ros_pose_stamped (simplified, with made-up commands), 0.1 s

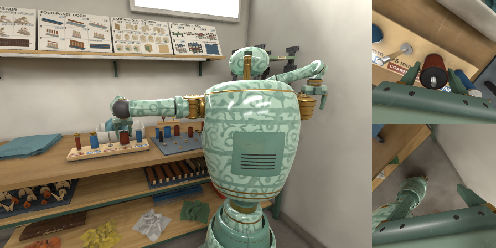R 319 -419 267, 0 0 -100, 0 -100 0, 110. L 299 678 85, 1 0 -100, 64 -77 0, 66. Base. Camera -737 209 445, 96 7 -26, 7 -100 -1
right_pose: {position: {x: 0.3186, y: -0.4186, z: 0.2669}, orientation: {x: 1.000, y: 0.000, z: 0.000, w: 0.000}}
right_gripper: {position: 0.1100}
left_pose: {position: {x: 0.2985, y: 0.6778, z: 0.0848}, orientation: {x: -0.940, y: -0.340, z: -0.004, w: 0.000}}
left_gripper: {position: 0.0664}
base: {forward: 0.0000, left: 0.0000, turn_left: 0.000}

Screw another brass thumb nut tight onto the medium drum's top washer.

right_pose: {position: {x: 0.3186, y: -0.4185, z: 0.2669}, orientation: {x: 1.000, y: 0.000, z: 0.000, w: 0.000}}
left_pose: {position: {x: 0.2987, y: 0.6770, z: 0.1052}, orientation: {x: -0.941, y: -0.340, z: -0.004, w: 0.000}}
base: {forward: 0.0002, left: -0.0002, turn_left: 0.000}
